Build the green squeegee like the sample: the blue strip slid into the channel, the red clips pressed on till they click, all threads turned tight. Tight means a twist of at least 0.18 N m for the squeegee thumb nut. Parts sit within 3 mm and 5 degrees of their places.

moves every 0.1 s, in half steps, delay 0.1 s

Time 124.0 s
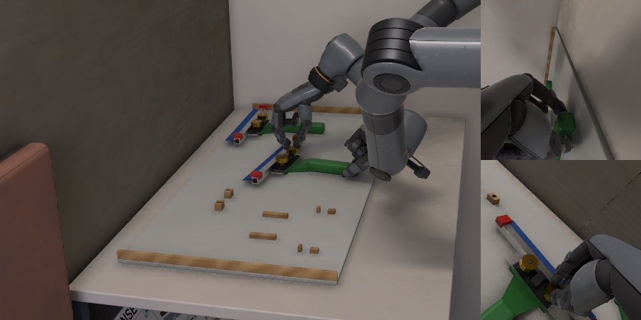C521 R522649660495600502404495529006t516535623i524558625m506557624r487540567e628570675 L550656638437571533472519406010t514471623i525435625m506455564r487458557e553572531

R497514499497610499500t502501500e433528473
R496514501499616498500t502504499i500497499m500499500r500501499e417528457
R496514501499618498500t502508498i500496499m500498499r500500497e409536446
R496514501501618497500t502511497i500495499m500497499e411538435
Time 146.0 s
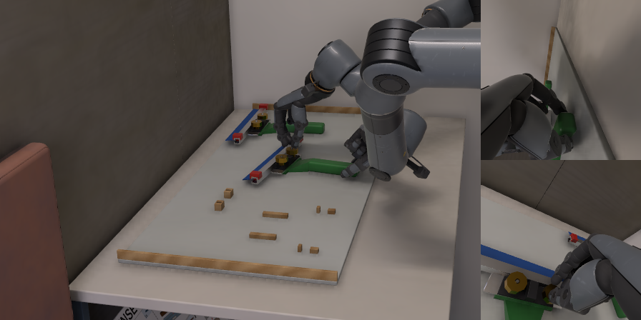C521 R522649660497600504415495552005t517536624i524558625m506558625r487540567e628574675 L550656638437571533472519406010t514472623i525436625m506455563r486457556e553572530

R500500500498412501500e521460505
R498500501499428503500
R497498502499444503500
R499500503498452501500
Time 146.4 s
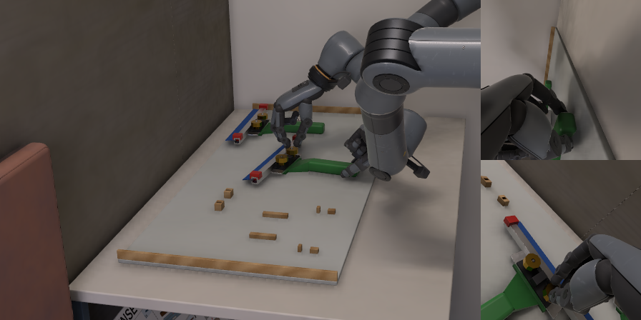C521 R522649660495600501400495499005t517536624i524558625m506558625r487540567e631568675 L550656638437571533472519406010t515472623i525436625m506455563r486457556e553572530

R499498503500452500500
R498500501500452500500e489522498
R497500499500444500500e493556500
R501502502500434500500
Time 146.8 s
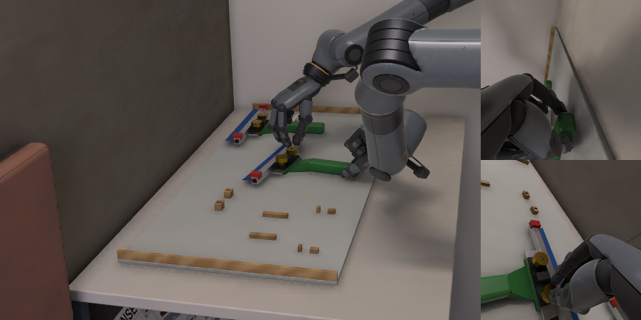C521 R522648660495600498409495458005t517536624i524558625m506558625r487540567e628571674 L550656638437571533472519406010t515472623i525436625m506455563r486457556e553572531

R501502502500430500500
R499506498498444501500
R497516499500474500500
R499520503502510499500
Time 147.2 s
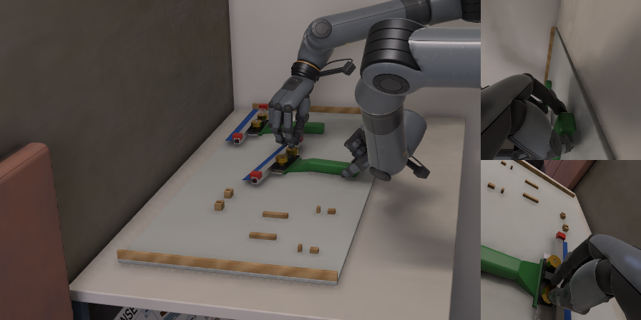C521 R522649660496600495435494424005t517536624i524558625m506558625r487540567e621579671 L550656638438571533472519406010t515472623i525436625m506455563r486457556e553572530

R499514503502544499500
R501514502501564497500e538458520
R500512500499568498500t500498500e528446512
R500512500500560500500i500501500e516452506
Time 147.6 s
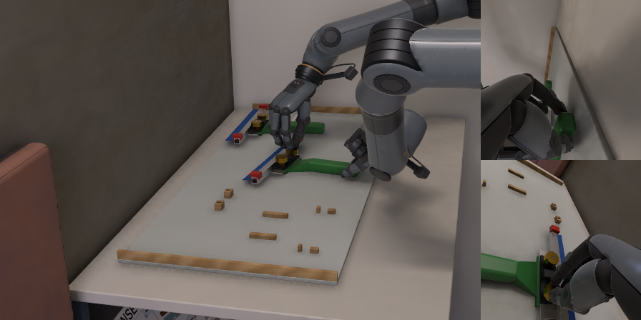C521 R522650661496600498413495450004t517537624i524557625m506558625r487540567e627571674 L550656638437571533472519406010t515472623i525436625m506455563r486457556e553572530

R500512500500548500500t500499499e508466502
R500512500497546499500i500502500e506480501
R502512499497544499500e509498503
R502512499499546498500i500503501
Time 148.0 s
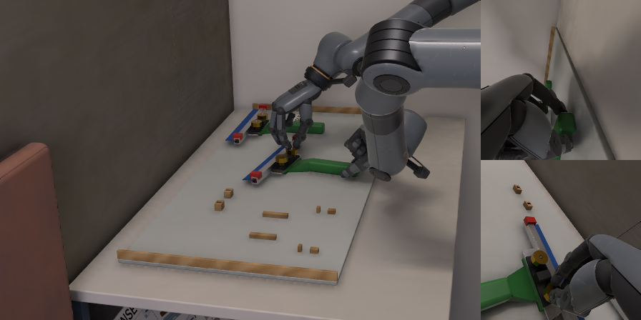C521 R522650660495600499401495486005t517535623i524556624m506557624r487540567e629567675 L550656638437571533472519406010t515472623i525436625m506455563r486457556e553572531

R501512497499562498500t501502500i500501500m500499500
R499512498500580500500t501506498i500498499m500497499r500500498
R499512498500590500500t501510497i500496499m500496498r500500497e473534492
R499512498499604498500e449526479
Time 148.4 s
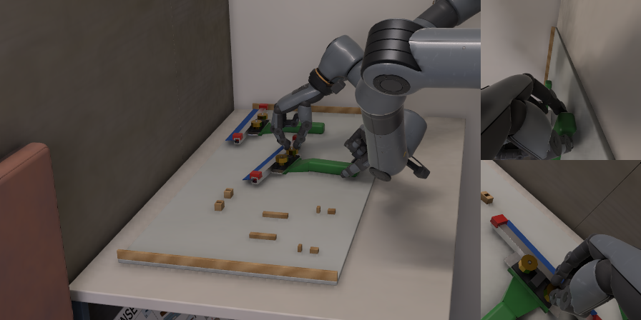C521 R522650660495600502407495536004t516536623i524556624m506556624r487540566e628573674 L550656638437571533472519406010t515472623i525436625m506455563r486457556e553572530

R496512501499612498500r500500497e428530467
R496512501500616500500m500499500r500500497e418534455
R496512501500618500500r500500497e408536440
R495512503501616497500e412536429
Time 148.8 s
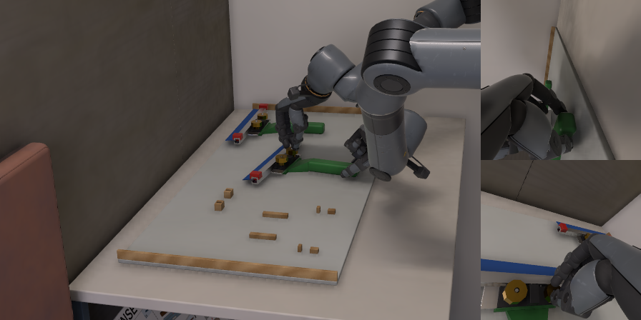C521 R522650660497600505465495594002t514535623i524554624m506554622r487540562e611580665 L550656638437571533472519406010t514472623i525436625m506455563r486457556e553572531

R497508502501598497500i500499499r500500498e424530431
R497500499502552499500t503506499i500501500m500502501r500500501
R497492502500498500500t503501500i500504501m500505502r500500504
R498492504501440502500t502497501i500505501m500506502r500500506
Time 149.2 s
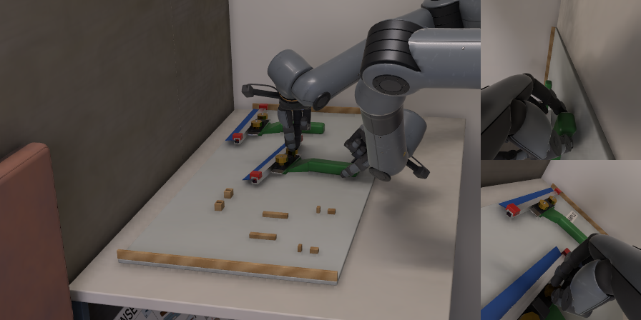C521 R521650660502600505519495598000t515539622i524554623m506554623r487540561e603583657 L550656638438571533471519406010t514472623i525436625m506455563r486457556e553572530

R499496503501398502500t501497501i500503501m500502501e571468565
R502500499501384502500
R501498497499384503500m500499500
R502500496498382501500i500499500e588468546
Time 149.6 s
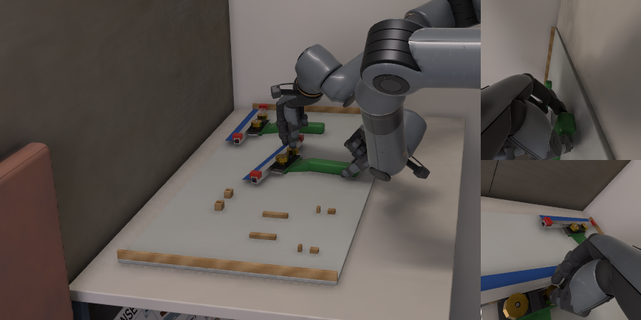C521 R521649660498600505448495585005t517536623i525558624m506558624r487540566e620577671 L550656638437571533471519406010t514472623i525436625m506455563r486457556e553572530

R503500498498388501500
R502500499498402504500e552470520
R500500500497412502500e525462507
R500500500498426501500
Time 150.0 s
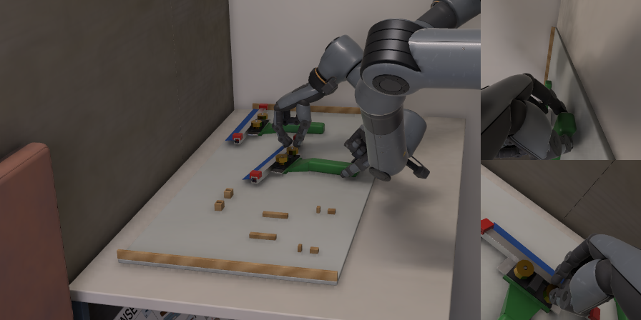C521 R522649660496600502403496522005t517536623i524558624m506557624r487540566e630570675 L550656638437571533471519406010t514472623i525436625m506455563r486457556e553572530

R498500501499442503500e494462495
R499500503499452503500
R498498504500456500500
R498500501500456500500e489514498
